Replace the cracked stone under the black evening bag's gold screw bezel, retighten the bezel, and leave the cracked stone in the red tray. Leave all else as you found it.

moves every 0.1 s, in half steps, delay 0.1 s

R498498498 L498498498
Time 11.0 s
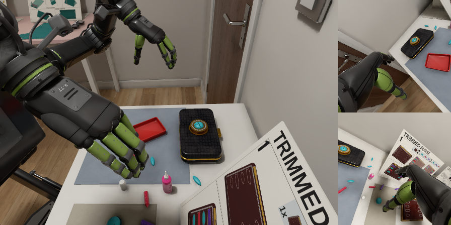C541 R474567304500600500596501471096t515488623i521606624m504606625r487607622l472604602e423530239 L484577398499600500404499529096t515512623i521394624m504394625r487393622l472396602e424575452

B497503506
B490510521
B482518539
B477523549
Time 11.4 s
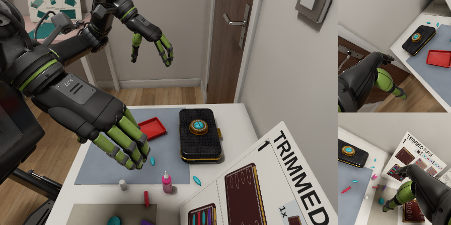C541 R473567311499600501597501475096t515488623i521606624m504606625r487607622l472604602e424530243 L480577405499600501403499525096t515512623i521394624m504394625r487393622l472396602e420575455

B477523548
B482517537
B491508519
hold
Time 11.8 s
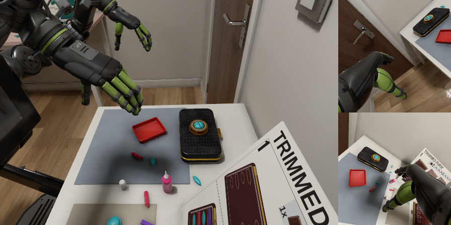C541 R467566338500600499599500488096t515488623i521606624m504606625r487607622l472604602e429529262 L461577432500600499401500512096t515512623i521394624m504394625r487393622l472396602e396575472

hold
hold
hold
hold
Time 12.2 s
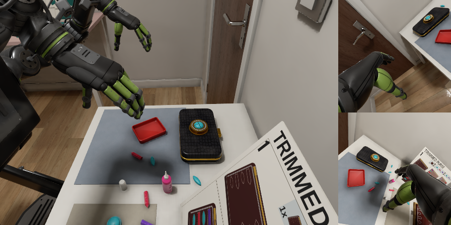C541 R468567335499600500599501488096t515488623i521606624m504606625r487607622l472604602e429530262 L463577429499600500401499512096t515512623i521394624m504394625r487393622l472396602e394575473

hold
hold
hold
hold
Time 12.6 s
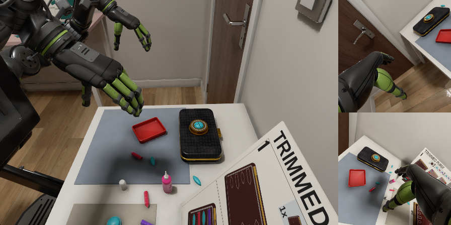C541 R468567336499600500599501488096t515488623i521606624m504606625r487607622l472604602e429530263 L462577430499600500401499512096t515512623i521394624m504394625r487393622l472396602e394575473

hold
Li499500500m500504500
Li498500500m500524497r500516501l500505502
Li496500500m501550480r500543492l502529507
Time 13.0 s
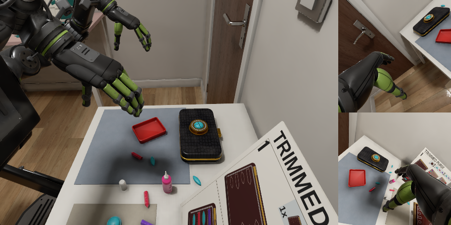C541 R468567336499600500599501488096t515488623i521606624m504606625r487607622l472604602e429530263 L462577430499600500401499512096t515512623i521394624m504397625r487394622l472396602e394575473

Li495500500m502555456r502562465l506558491
Lm502534457r503548448l507558463
Lm501512474r502522458l505532455
Ll501507470
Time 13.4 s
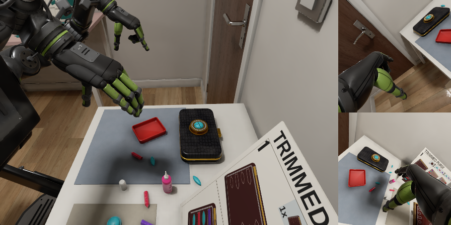C541 R468567336499600500599501488096t515488623i521606624m504606625r487607622l472604602e429530263 L462577430499600500401499512072t515512623i516396624m506455581r490460579l479461582e394575473

Lm500501495l500500490
Lr500500498l501500498
Ri499500500m500496500 Lr500500498l501500498
Ri498500500m500476497r500484501l500495502
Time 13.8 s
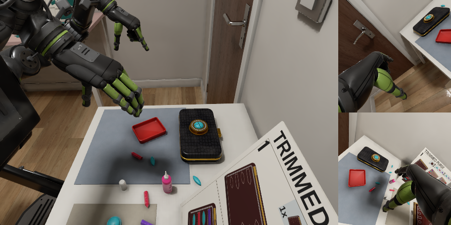C541 R468567336499600500599501488096t515488623i521606624m504606625r487607622l472604602e429530263 L462577430499600500401499512071t515512623i515396624m506456575r490461569l479462563e394575473

Ri496500500m501449480r500456492l502471507 Lr500500498l500500498
Ri495500500m502445456r502438465l506442491 Lr500499499l500500498
Rm502466457r503453448l507442463 Lr500499499
Rm501488474r502479458l505468455 Lr500499499
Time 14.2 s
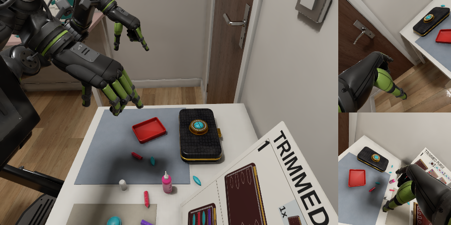C541 R468567336499600500599501488074t515488623i516605624m505548594r488549600l475557603e429530263 L462577430499600500401499512071t515512623i515396624m506456575r490461567l479461561e394575473

Rm500498492l501493470
Rm500499495l500500490
Rr500500498l501500498
Rr500500498l501500498 L500498498
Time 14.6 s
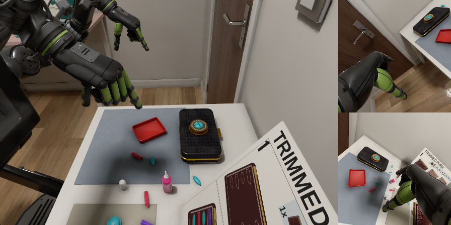C541 R468567336499600500599501488071t515488623i515604624m506543576r490539570l479538563e429530263 L462577430499600500401499512071t515512623i515396624m506456575r490460566l479461560e394575473

L502500496498502500500
Rr500500498l500500498 L507504495496504502500e506514499
Rl500500498 L513508491494506501500e515522496
Rr500501499 L519510488494508501500e519522494
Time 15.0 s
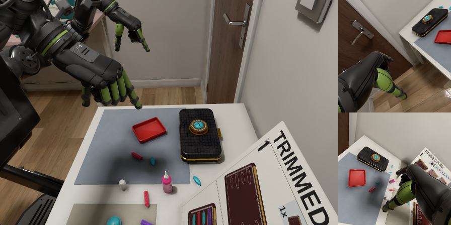C541 R468567336499600500599501488071t515488623i515604624m506543575r490539567l479539561e429530263 L464578429498600498401499514071t515512623i515396624m506456575r490460566l479461560e395576472

Rr500501499 L524512485494510501500e523526493
L529514477492514501500e529528489
L534514468492518499500e536528486
L537512460492520499500e542524483
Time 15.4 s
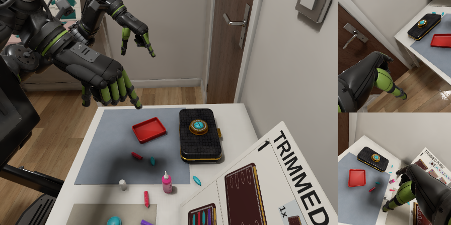C541 R468567336499600500599501488071t515488623i515604624m506543575r490540566l479539560e429530263 L469582425497600492403499524071t515512623i515396624m506456575r490460566l479461560e400581471

L537510454494520499500e551518478
L540508446496522500500e553510476
L541504440498524498500e551502476
L539498440500524496500e549494475
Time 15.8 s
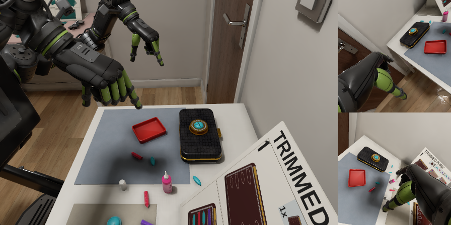C541 R468567336499600500599501488071t515488623i515604624m506543575r490540566l479539560e429530263 L478584415495599489408500539071t515512623i515396624m506456575r490460566l479461560e411585466

L535496440505524494500e547490475
L531492441507524495500e545484475
L524490444507520495500e541478476
L519490452509516495500e532478481
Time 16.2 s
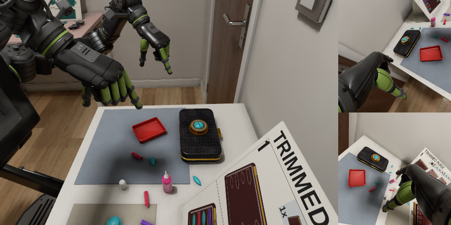C541 R468567336499600500599501488071t515488623i515604624m506543575r490540566l479539560e429529263 L486583402496600493417501556071t515512623i515396624m506456575r490460566l479461560e423582460

L516490462509514495500e528482481
L514490469507512495500e520482486
L509492477504508496500e511486493
L502494486
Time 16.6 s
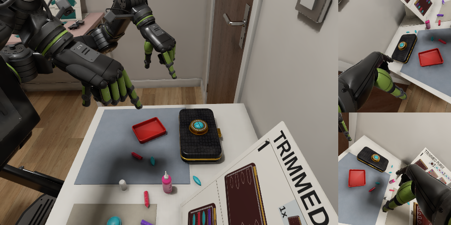C541 R468567336499600500599501488071t515488623i515604624m506543575r490540566l479539560e429529263 L490582394499600499423500564071t515512623i515396624m506456575r490460566l479461560e430577455

L499496494
L498496498500500498500
hold
hold
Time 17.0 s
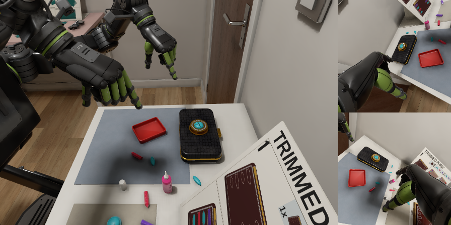C541 R468567336499600500599501488071t515488623i515604624m506543575r490540566l479539560e429530263 L490582393500600500424500565071t515512623i515396624m506456575r490460566l479461560e431576454

hold
hold
L496496498
L496494498
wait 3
R511506495500494500500 L508502485500506500500t500489501i500512501
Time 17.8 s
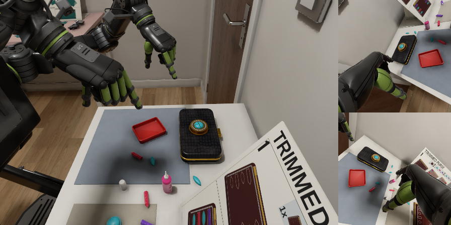C541 R468567336499600500599501488071t515488623i515604624m506543575r490540566l479539560e429530263 L490581393500600500424500564071t515512623i515396624m506456575r490460566l479461560e431576454

R525516493500486500500 L517504470500512500500
R541530491500478500500 L531508453500518500500t500486501i500513500
R552538488500470498500 L543510440500524500500t500488500i500510500
R556542488500468498500 L546512435500528500500t500494500i500501500
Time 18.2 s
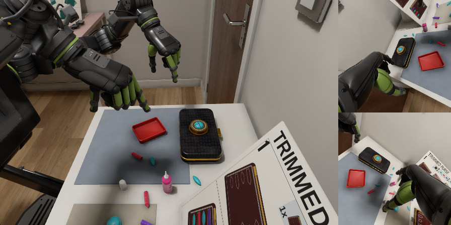C541 R473571335499600500600501497071t515488623i515604624m506543575r490540566l479539560e431534261 L494583388500600500429500571053t515501624i515409625m506456575r490460566l479461560e436577450

R556540488500468500500 L546510435500528498500t500488500i500511500m500500498r500500499l500499498
R555540490500468500500e510540483 L543510436500526498500t500495500i500504500m500500499r500499500l500500499
R555542490502468498500 L543512438500526498500m500500501r500500501
R554544488502468498500 L543514436500528498500m500500501r500500501
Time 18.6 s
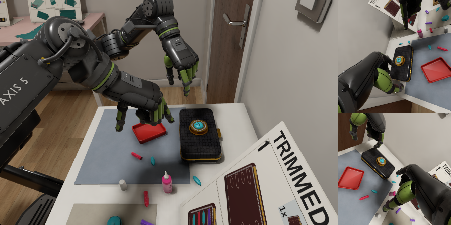C541 R486580333499600499598501522071t515488623i515604624m506543575r490540566l479539560e433544256 L504586373499600500445500584036t515489625i515419626m506456573r490460566l479461559e446577436

R552546488500468498500 L543516436500528498500
R545544491500470498500 L538520444500524498500
R535542494500474498500 L531524453500520498500
R519532496500482498500 L519522470500516498500
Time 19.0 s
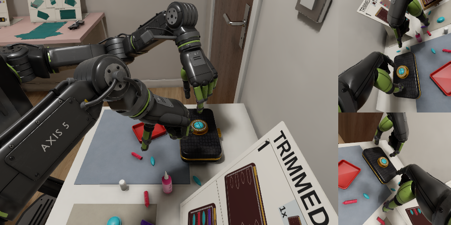C541 R498591331499600500589501545071t515488623i515604624m506543575r490540566l479539560e436554255 L514590360500600500464500593037t515489624i515418626m506456574r490460566l478461559e453575421

R508520499500488498500 L508518487500510498500
R502508498 L500510496
R498502500
L498498500500500500500
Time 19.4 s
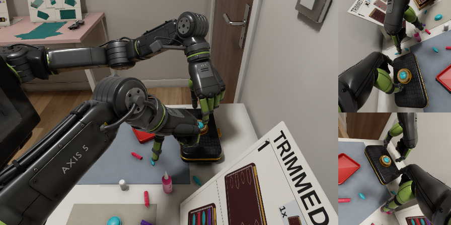C541 R501596330500600500584500554071t515488623i515604624m506543575r490540566l479539560e436558255 L517594356500600500472500596037t515489624i515418626m506456574r490460566l478461559e455576415

hold
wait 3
R496496500
R496494500
hold
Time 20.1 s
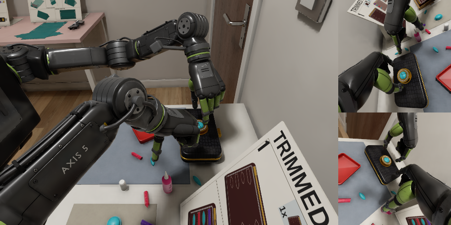C541 R501596331500600500585500553071t515488623i515604624m506543575r490540566l479539560e436558255 L517595356500600500472500596037t515489624i515418626m506456574r490460566l478461559e455576415

hold
hold
R496506500 L498504498
R496514500 L496514496
R496524500 L496526496
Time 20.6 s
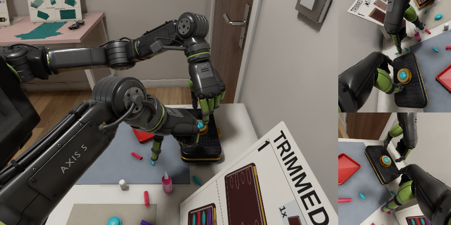C541 R500596331500600500585500553071t515488623i515604624m506543575r490540566l479539560e436558254 L517595356500600500472500596037t515489624i515418626m506456574r490460566l478461559e455576415

R496532500e500514496 L496532496
R498532500e500510498 L496532498
R498526500 L496528498
R498520500 L498522498
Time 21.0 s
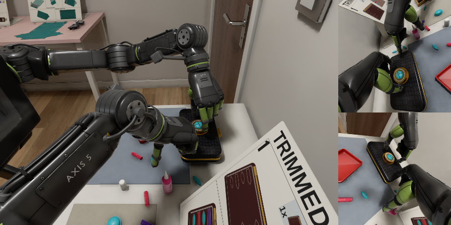C541 R500603331500600500585500553071t515488623i515604624m506543575r490540566l479539560e436561254 L517602355500600500472500596037t515489624i515418626m506456574r490460566l478461559e454580416

R498510500 L498510498
R498504498
L498500500
hold
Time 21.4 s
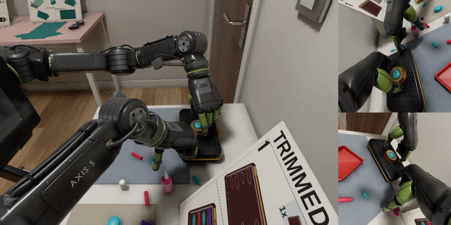C541 R500606331500600500585500553071t515488623i515604624m506543575r490540566l479539560e437562254 L517605355500600500472500596037t515489624i515418626m506456574r490460566l478461559e454582416

hold
R498498500
R498502500
R498506500
R498506500
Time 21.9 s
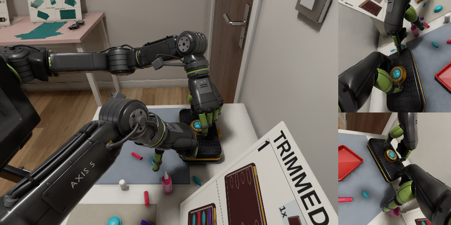C541 R500607331501600500585500553071t515488623i515604624m506543575r490540566l479539560e437562253 L517605355500600500472500596037t515489624i515418626m506456574r490460566l478461559e454582416

R498508500i500502499
R498508500500500502500i500503499
hold
Ri501503499
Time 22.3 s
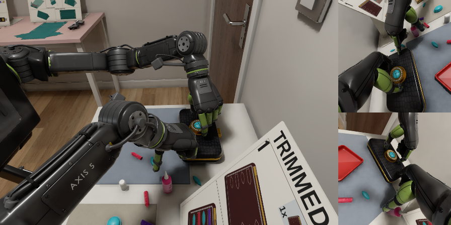C541 R500607331501600501585499553071t515488623i514604624m506543575r490540566l479539560e436563253 L517605355500600500472500596037t515489624i515418626m506456574r490460566l478461559e454582416

hold
L498498500t500494500i500505500
L498500500t500498500i500502500
R496508500i501502499 L498500500500498500500t500491499i500509499m500500498r500500498l500499499
L498500500500496500500t500496500i500505500m501500500r500500499l501500500
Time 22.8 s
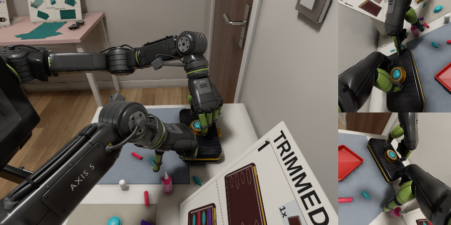C541 R500607331501600501585499553072t515488623i515605624m506543575r490540566l479539560e436563253 L517605355500600500472500596032t515486624i515421626m506456574r490460566l478461559e454583416

L500498500500494500500t500501500i500501500m500500501
Ri502503499 L500498500500490500500t501493499i501507499m500500499
R498508500 L498498500500484500500t501484498i501516497m500500497r500500497l500500498
L498498500500466500500t502478496i502521495e491502523
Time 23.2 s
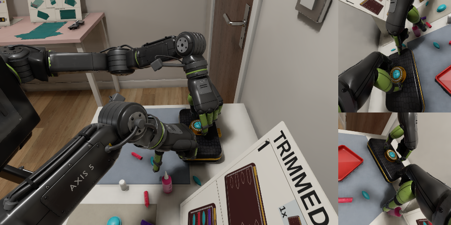C541 R500607331502600501585498553072t515488623i515605624m506543575r490540566l479539560e436563253 L517606355500600500467500594030t515485624i515423625m506456574r490460566l479461559e453583417

L500498502500446500500m500500497r500500497l501500497
R496508500 L500500502500424500500t503477495i503522495m500500497r500500497l501499497
L498500500500408500500i502522495m500500497
L498500500500400500500m500500497r500500497l500500498
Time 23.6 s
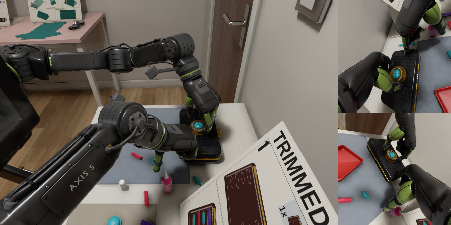C541 R500607331502600501585498553072t515488623i515605624m506543575r490540566l479539560e436563253 L517606355500600501433499575028t515483624i516424625m506456570r490460562l479461556e451584422

R498510500 L498500500500398500500m500500497r500499497l500500498
L498500498500400500500
Ri501502499 L498500498500400500500t502479496m500500497r500499498l500499498
L500500500500398500500
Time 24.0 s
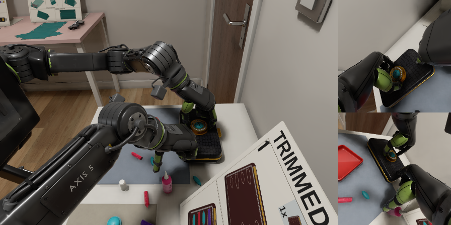C541 R500607331502600501585498553072t515488623i516606624m506543575r490540566l479539560e436563253 L517605355500600500400500508027t515482624i515424625m506456566r490459558l479460553e453583418

L498500500500398500500m500499498r500499498
L498500498500402500500e516470415
L498500498502406502500m500499499r499499499l500499499e513436423
L498500498502424502500e507424440
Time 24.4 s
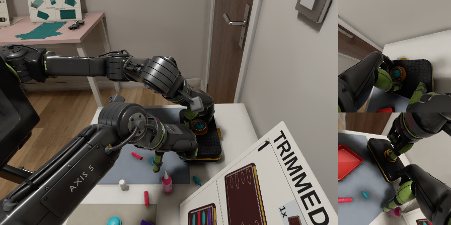C541 R500607331502600501585498553072t515488623i516605624m506543575r490540566l479539560e436563253 L517605355500600499422500437028t514483624i515424625m506456564r490458557l479460552e457580401

Re503500506 L498498500500446500500e501440456
L498498500498470500500
Ri500503498
L498498500
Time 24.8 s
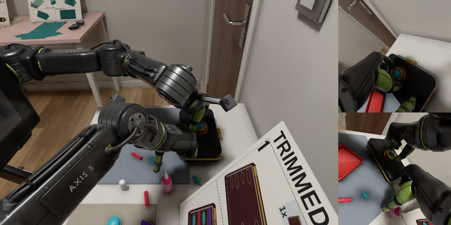C541 R500607331502600501585498553072t515488623i516605624m506543575r490540566l479539560e436563253 L517605355500600500455500411028t514483624i515424625m506455563r490458556l478459551e457568392

hold
Ri501504498 Lt502482497i502518497r500499500
L498498500500502500500t501493499i501507499e500488504
Ri501505498 L498498500500504500500t500501500i500499500r500501500e499490506
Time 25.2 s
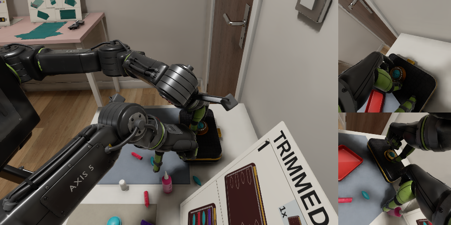C541 R500607331502600501585498553072t515488623i515605624m506543575r490540566l479539560e436563253 L517606355500600500455500411028t515482624i515424625m506455563r490458556l478459551e457568391

L498498502500506500500t500503500i500498500r500501500e501492506
Ri501505497 L498498502500512500500t499504500i500498500e500488514
L500496500500548498500e498478554
L500498502500588500500e494482592
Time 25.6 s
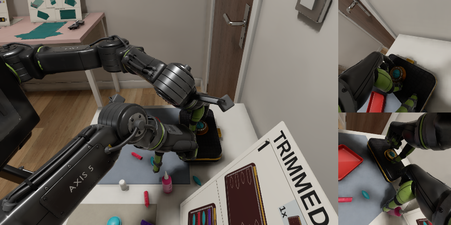C541 R500607330502600501585498553072t515488623i515607623m506543575r490540566l479539560e436563253 L517606355500600500446500416033t515486624i515420625m506455563r490458556l478459551e457565394

Ri500505497 L500498504500606500500
L500500502500610500500i500501500m500500502r500500501l500501501
L500498500498608500500m500501505r500502503l501502503
L500498502498608500500t501500500m500502507r500501506l501502505
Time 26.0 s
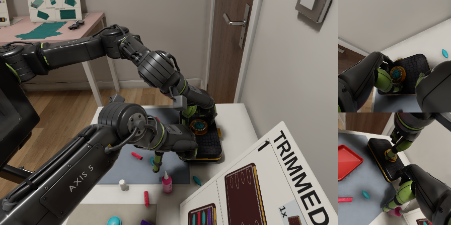C541 R500607331502600501585498553073t515488623i515607623m506543575r490540566l479539560e436563253 L516606355500600501402500479034t514487624i515420625m506455564r490459557l478459552e455564414

L500498502500604498500m500501507r500501504
L500498500498596498500
L502498500498592500500t500499500r500500502l500500502
L502498502498590500500
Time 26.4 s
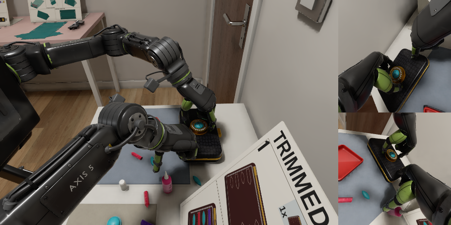C541 R500607331502600501585498553073t515488623i515607623m506543575r490540566l479539560e436563253 L516606355500600501415500553033t515487624i515421625m506457572r490460562l479461556e451569428

R498510500 L502496500498588500500r500500502
Ri501505497 L500498500500578500500m500500501r500500502l500500501
L500498498500566498500t500495500i500505500m500500502r500500503l501500502
L500500498500534498500e508496479
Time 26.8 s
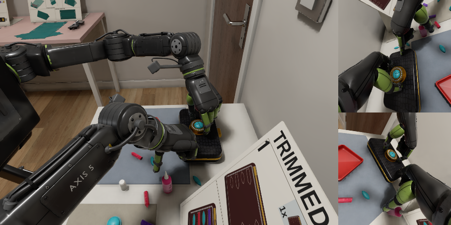C541 R500608331502600501585498553073t515488623i515608623m506543575r490540566l479539560e436563253 L517605355500600500461500592033t515486624i515421625m506457573r490460564l478461558e452572424

Ri502505498 L498498500500500500500t500499500i500501500
Ri502504498 L498498502500460500500t500495500i501503500r500500499
L500500502500428500500t500491499i501508499m500500497r500500497l500500498
L500498502500414500500t501488498i501512498
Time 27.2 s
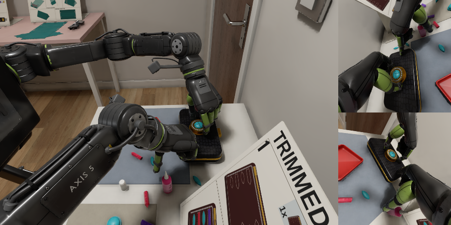C541 R500608331502600501585498553073t515488623i515608623m506543575r490540566l479539560e436563253 L517606355500600500451500587030t515484624i515423626m506457574r490460566l479461559e452572424

L498498500500412500500m500500497r500500497l501500497
Ri501503498 L498498500498410500500t501488498i501513498m500500497r500500497
L498498500498404500500m500500497l501499497
Ri501503498 L498498498500398500500t502489499m500500497r500500497
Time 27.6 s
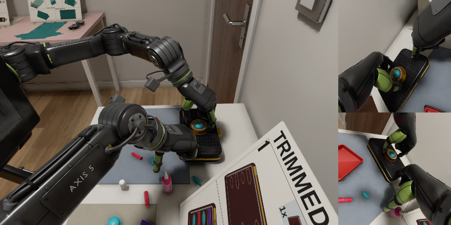C541 R500608331502600501585498553073t515488623i515608623m506543575r490540566l479539560e436563253 L516606355500600500407500537028t514483624i515424625m506456570r490460562l479461556e450568428

Ri501503498 L498498498500392502500m500500497l500500498
Ri501503498 L498498500500390502500i501512498m500500497r500499497l500500498
R496508500i501502498 L498498500500390500500
L498498498502390500500t502488498m500500497r500499498l500499498
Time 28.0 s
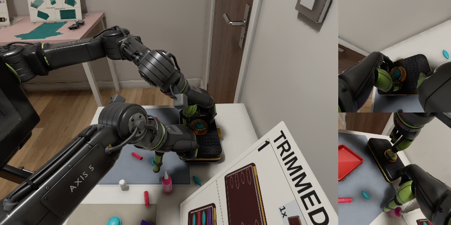C541 R500608331502600501585498553073t515488623i515608623m506543575r490540566l479539560e436563253 L517605355500600499409500458028t515483624i515424625m506456566r490460559l479460553e455565415

L496498498502404502500e509488398
L496498498500424502500t501490499i501509499m500499499r500499499e501470418
Ri501502499 L496498500500458500500t500497500i500504500m500500501r499500500
L498496500500496500500t500501500i500499500r500500501l500501501e496480496
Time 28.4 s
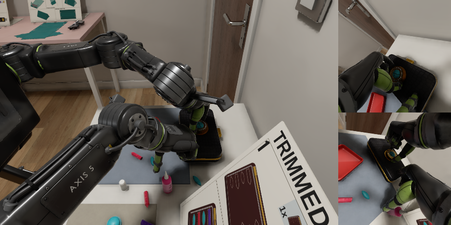C541 R500608331502600501585498553073t515488623i515608623m506543575r490540566l479539560e436563253 L517605355500600500452500412028t515483624i515423625m506456564r490459557l479460552e457562395

L500498500500546500500t500504500i500498500e497478546
L500498500500588500500
Ri501501499 L498500502500606502500
R498510502 L498498502500610500500
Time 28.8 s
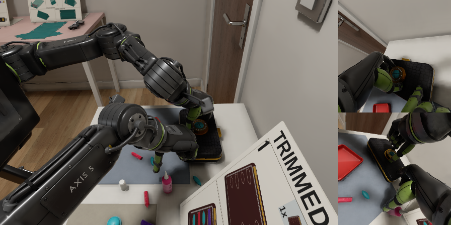C541 R500608331502600501585498553073t515488623i515608623m506543575r490540566l479539560e436563253 L517605355500600500420500440033t515486624i515421625m506456565r490459558l478460553e456559403

L500498502500610500500
L500498500498608500500
Ri501502499 L500498500498604500500e477520566
L500498502498596498500m500500502r500501501l501500501
